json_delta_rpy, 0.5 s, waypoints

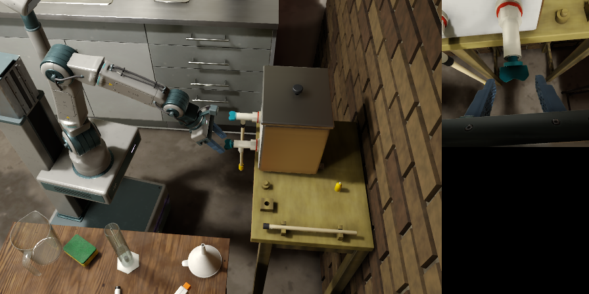R 591 25 938, 60 8 -79, 16 -99 1, 54. Base. Camera 817 -789 2021, -16 58 -80, 97 25 -2

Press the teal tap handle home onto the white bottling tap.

{"arm": {"position": {"x": -5.3, "y": -0.2, "z": -0.4}, "rotation": {"roll": -0.5, "pitch": 0.0, "yaw": 0.0}, "grip": 0.13}, "base": {"forward": 0.1, "left": 0.0, "turn_left": 0.0}}
